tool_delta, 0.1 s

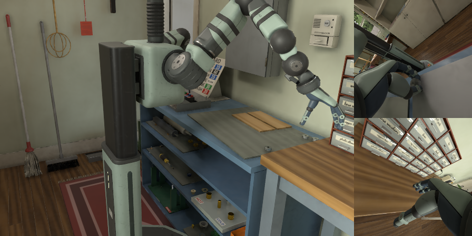R 432 317 857, 0 100 0, 98 0 -19, 81, tips 13 -10 103, 18 89 104, 3 90 105, -11 90 102. L 9 500 1712, -1 100 -1, 61 1 79, 15, tips 10 -22 104, 21 -45 104, 8 -55 106, -9 -36 47. Base. Camera 566, 0 33 94, 100 -1 0

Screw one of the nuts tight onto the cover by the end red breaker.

R499501500500500500500 L493500500499498499487t500497499i499500500m499503499r500500500 B500500500
